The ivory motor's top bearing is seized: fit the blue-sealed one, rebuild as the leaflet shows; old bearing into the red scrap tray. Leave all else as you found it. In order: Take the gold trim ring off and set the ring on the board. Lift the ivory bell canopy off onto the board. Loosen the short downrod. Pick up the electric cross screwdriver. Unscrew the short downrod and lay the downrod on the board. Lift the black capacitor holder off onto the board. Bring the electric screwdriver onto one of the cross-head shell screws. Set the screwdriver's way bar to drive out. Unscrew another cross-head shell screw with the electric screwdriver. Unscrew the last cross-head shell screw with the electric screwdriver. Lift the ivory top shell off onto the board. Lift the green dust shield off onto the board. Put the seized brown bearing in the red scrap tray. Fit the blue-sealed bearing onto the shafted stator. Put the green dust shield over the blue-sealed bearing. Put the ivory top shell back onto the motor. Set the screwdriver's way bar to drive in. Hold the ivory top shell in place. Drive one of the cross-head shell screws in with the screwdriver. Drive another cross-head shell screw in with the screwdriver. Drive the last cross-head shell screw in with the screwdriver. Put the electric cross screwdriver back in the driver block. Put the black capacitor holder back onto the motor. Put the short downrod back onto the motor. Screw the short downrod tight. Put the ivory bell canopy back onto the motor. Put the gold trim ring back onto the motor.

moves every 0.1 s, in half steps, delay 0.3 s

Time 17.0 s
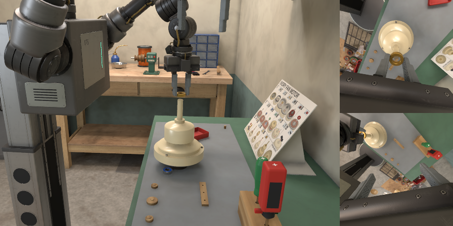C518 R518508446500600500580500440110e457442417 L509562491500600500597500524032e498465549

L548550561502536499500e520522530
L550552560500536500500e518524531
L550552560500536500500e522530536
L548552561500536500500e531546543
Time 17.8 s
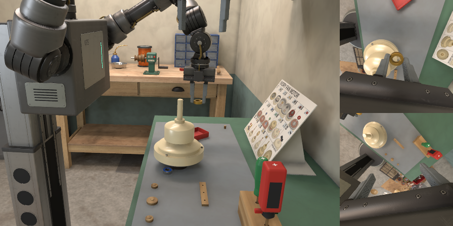C518 R518508446500600500580500440110e457442418 L527577513500600500598500479032e505474563

R499498498 L548552561502538499500e520560544
L548552561500536500500e516558541
L550552560500536500500e514560538
L550552560499538498500e512562537
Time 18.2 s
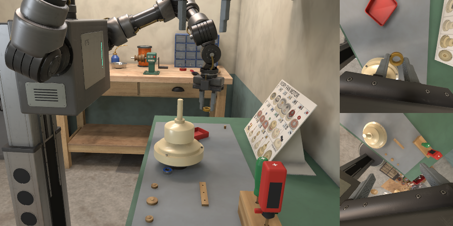C518 R518508446500600500580500440110e457442418 L537588525500600500588500453032e512487573

L549556558501538497500e510558529
L547564557501534497500e510564524
L536576545500526500500e511568512
L520594526500516500500
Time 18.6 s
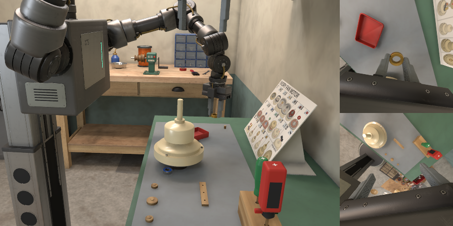C518 R519508446500600500580500440110e457442418 L548599538499600500573500432032e515500581

L509596509501508497500e509580496
L503584501
L500562500
R498498501 L499538498
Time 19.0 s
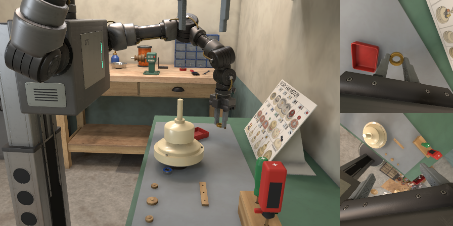C518 R518508446500600500580500440110e457442418 L555614547499600500559500419032e517514584

L497522499
hold
hold
hold
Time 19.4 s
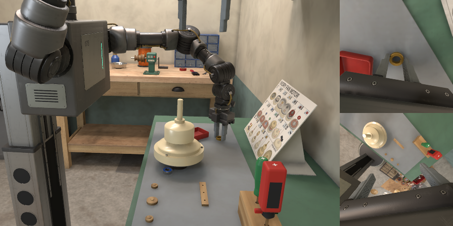C518 R519508446500600500580500440110e457442418 L555628547500600500558500419032e518525583

L500500500500500500512
hold
hold
hold
hold
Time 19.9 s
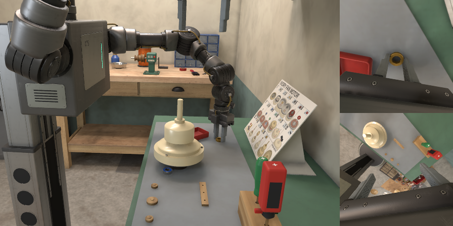C518 R518508446500600500580500440110e457442418 L555629547500600500558500419032e518526583

hold
R498506501502500499500 L500492500
R496518502 L500480500
R496540500504500496491 L498456496
R491566500508500494500 L496430493500504500500
R489588501513500491483 L487416484501510502500
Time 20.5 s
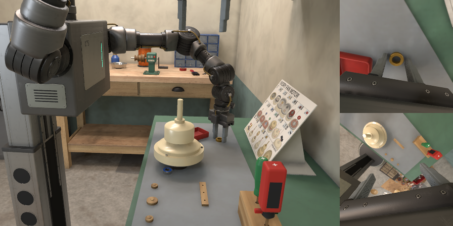C518 R518509446500600500580500440110e457442417 L555629547500600500558500419044e518525583

R487600502515500490500 L475418468501518502500
R486606503514500488491 L461426454500526500503
R485606505514500488500 L454432445500534500500
R486608507516500487492e528558432 L450432440499538503500
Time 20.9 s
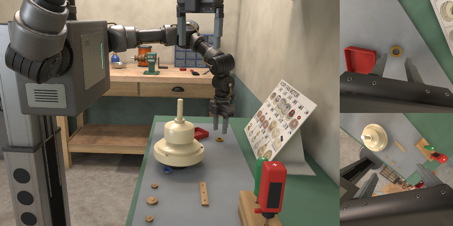C518 R517521446504600505580500440093e461448403 L554617546501600500556500417044e517517585

R487606505517500489500e528558444 L447432439501538502500
R486608503515500490492 L448430437500538500500
R486610503515500490500 L446432438500538500500
R485608505514500488491 L448430437499540503500e487440462
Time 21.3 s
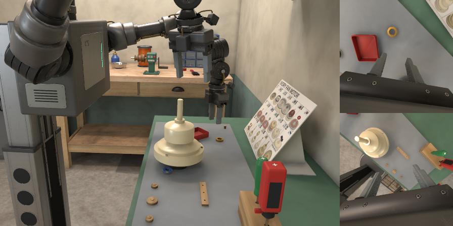C518 R514545448513598517580499440076e468463385 L544600534500600500533500406047e516503581

R487608505514500488500 L448430437501540502503
R483606506516500487491e531588464 L448430437501540502500
R479604508518500487500e526596462 L446432438501538502500
R471602514521500485500e520610459 L446430438498538501500
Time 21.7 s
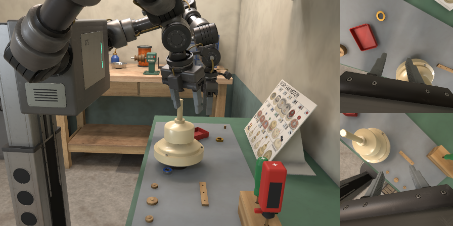C518 R511568449520594527580500440059e476479377 L534586521500600500506500400047e513491573

R463598521524500481500 L449430438498538501500
R454590528526500480500 L449432438501538502503
R447582533528498479500 L449432438501536502500
R446572531528498479500e445672440 L452440444500534500500
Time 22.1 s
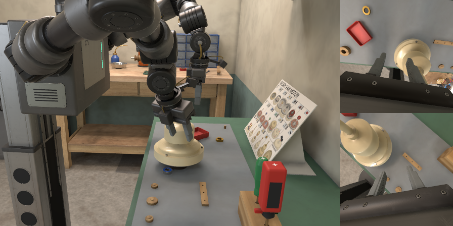C518 R507586450528589537580500439050e480494371 L524573510501600500481500402050e510483566

R452564529525500478500e427668447 L461454453500528500500
R455560527524500481500 L465464462500524500500
R460560527522500482500 L475490472498518501500
R462562526522500482500 L483522479498514501500
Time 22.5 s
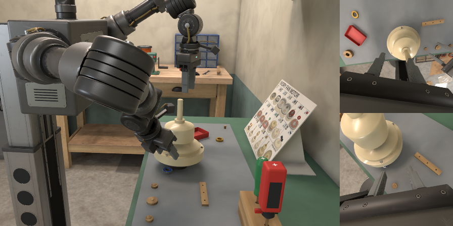C518 R498603457539576553580501440050e476526360 L514560497501600500457500410053e504473557

R474556520515500486500 L492540488501508502500
R491542513 L498540496
R502522508504498494500 L500526500
R503510505
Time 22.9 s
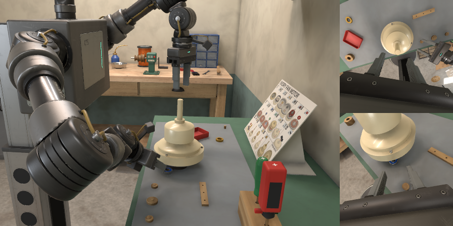C518 R489616462547562563579501439050e458557355 L508557491501600500445500417053e502471551

R499502503
hold
hold
L502510499
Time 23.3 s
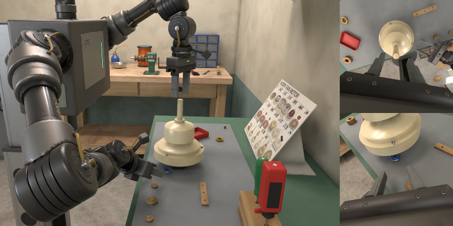C518 R488622464550557565580500440050e453565356 L508563490500600500443500418053e504474549

L501524502
L499548503
L499570503
L500584500e524550486
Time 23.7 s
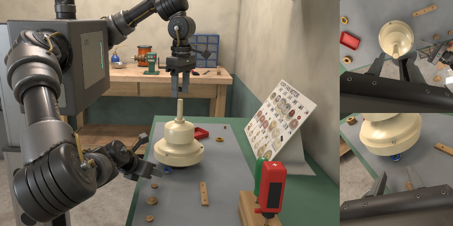C518 R488621464550557565580500440050e453565356 L508564490500600500443500417053e505476549

L500584500e521550485
L500564500
L498544501
L498522501
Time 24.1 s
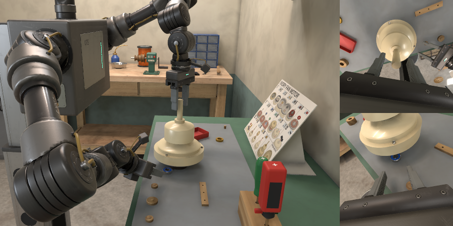C518 R488621464550557565580500440050e453565356 L508577490500600500444500417053e509483547

hold
L500500500
L500498500500500500472
hold
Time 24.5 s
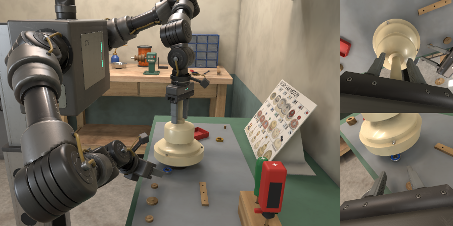C518 R488621464550557565580500440050e453565356 L508587490500600500444500417053e512490545

hold
L500500500
hold
hold
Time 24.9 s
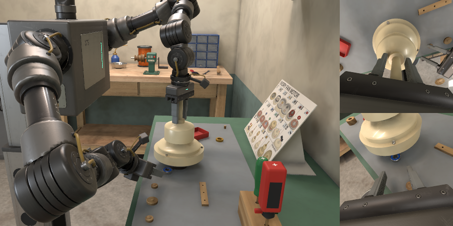C518 R488621464550557565580500440050e453565356 L508587490500600500443500417036e512490545

hold
L500490500
L500478500
L500454500
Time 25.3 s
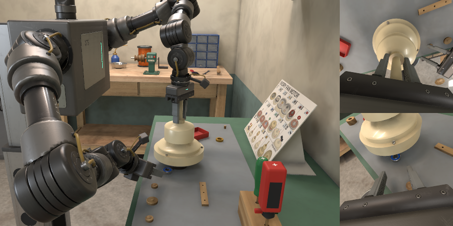C518 R488621464550557565580500440050e453565356 L508587490500600500443500417035e512490545

L500432500
L500418500
L498414501
L498414501
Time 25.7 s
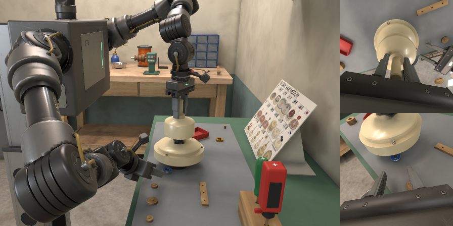C518 R488622464550557565580500440050e453565356 L508578490500600500443500418035e509484547

L500414500e467444514
L500414500e464442514
L501414502
L502426508500506500500
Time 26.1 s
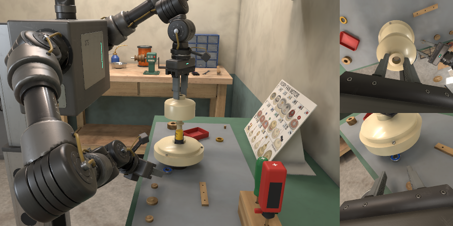C518 R488621464550557565580500440050e453565356 L508563490500600500443500418035e505476549

L503440514500514500500
L504462525500524500500
L506480535500530500500
L510496542500536500500
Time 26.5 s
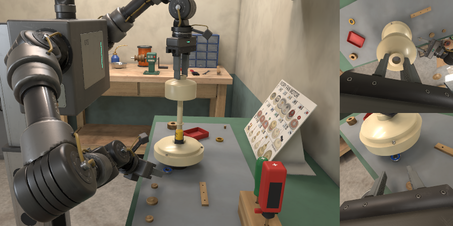C518 R488621464550557565580500440050e453565356 L508547491500600500441500419035e498465552

L509504545500538500500
L508506543500538500500
L507506541500538500500
L507508541500538500500
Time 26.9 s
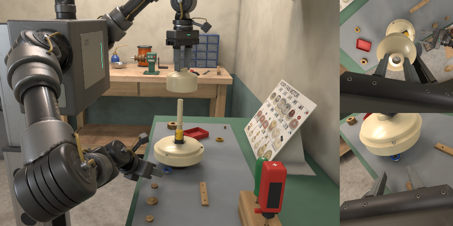C518 R488621464550557565580500440050e453565356 L510543498500600500425500434035e496461558

L508508543500538500500
L508508543500538500500e493496535
L508508543500538500500
L507508541500538500500
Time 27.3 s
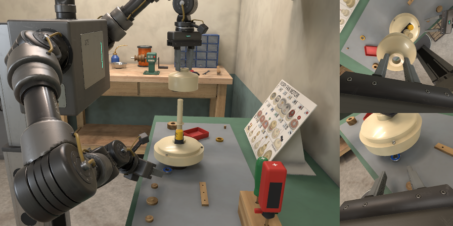C518 R488621464550557565580500440050e453565356 L511545507500600500410500457035e496462566

L507506541500538500500
L508506543502538499500
L508508543502536499500
L507512541500536500500
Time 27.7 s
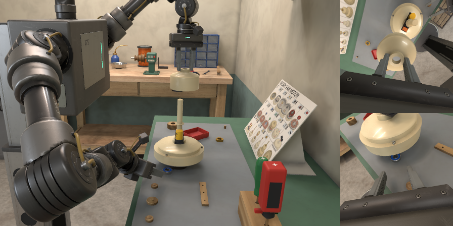C518 R488621464550557565580500440050e453565356 L513547515500600499401500483035e495461574

L507518541500536500500
L508534534500532500500
L505554527501524502500
L503578514501514502500e530538503
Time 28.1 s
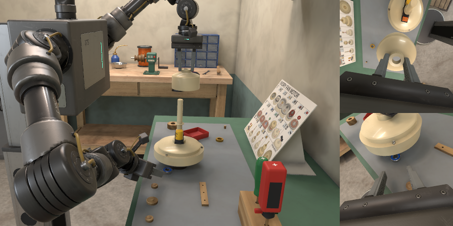C518 R488621464550557565580500440050e453565356 L514549524500600500400500510035e494462581

L503596505e539548494
L500608500e547560487
L500614500e549572486
L500614500499500498500e546576486
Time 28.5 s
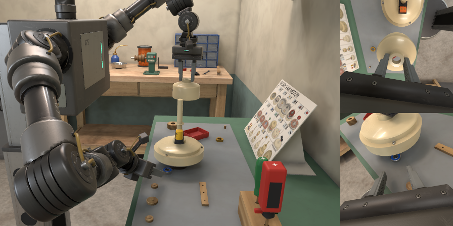C518 R488621464550557565580500440050e453565356 L515561529499600500403499525035e498468585

L498614501e544578485
L498612501e541582484
L500610500e537584484
L500602500e530580485
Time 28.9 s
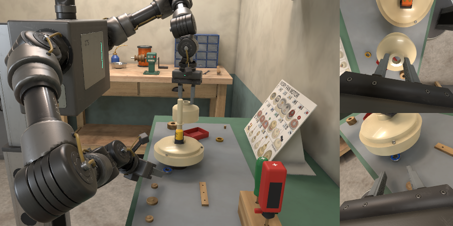C518 R488622464550557565580500440050e453565356 L516585529500600500403500525035e507482582

L500584500e521568485
L498560501e513548491
L500536500e507528492
L500516500e504514498
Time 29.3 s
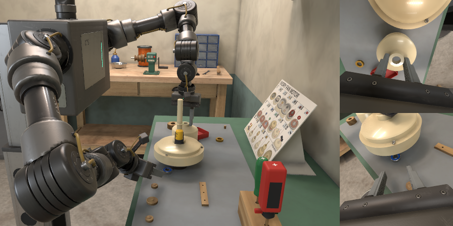C518 R488621464550557565580500440050e453565356 L516607529500600500403500525035e515499578

L500506500e502506499
hold
hold
L500500500500500500511
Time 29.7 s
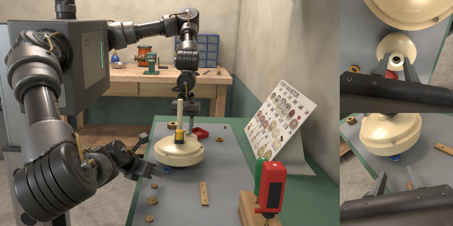C518 R488621464550557565580500440050e453565356 L516614529500600500403500525035e517506577

hold
hold
hold
hold
L498492501
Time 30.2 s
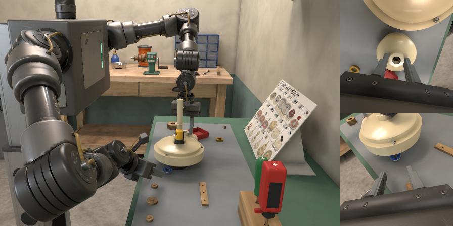C518 R488621464550557565580500440050e453565356 L516614529500600500403500525045e517506577

L498480501
L500454500
L500430500
L500410496500504500500
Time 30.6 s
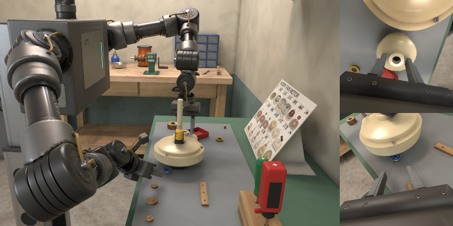C518 R488621464550557565580500440050e453565356 L515614529500600500403500525046e517506577

L497402490500508500500
L495412480501518502500e474428493
L494428470501528502497
L492444462500534500500
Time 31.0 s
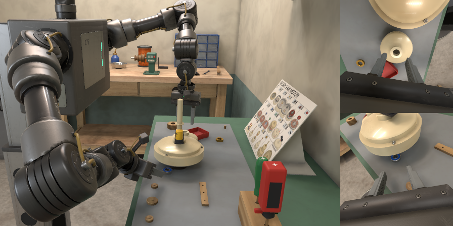C518 R488621464550557565580500440050e453565356 L516601529501600500403501526046e514496579

L494454461500536500500
L492460462500536500500
L492460462500536500500
L491460460500536500500
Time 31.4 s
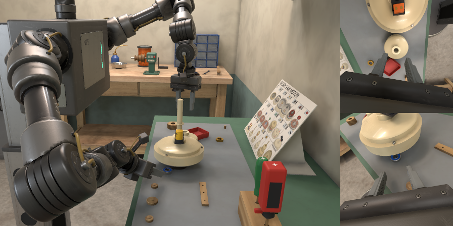C518 R488621464550557565580500440050e453565356 L514584522500600500411501545043e509482574

L493460459500536500497
L493460459500536500500
L491460460500536500500
L491460460500536500500e478468466
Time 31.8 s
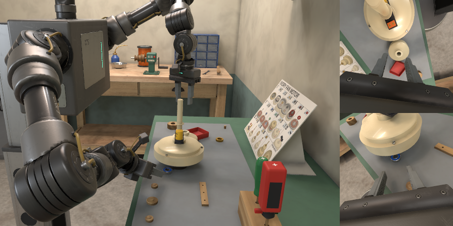C518 R488621464550557565580500440050e453565356 L513577515501600500423500564043e507477569

L492460462500536500500e477468467
L491458460500538500500
L491458460501536502497
L491460460501536502500
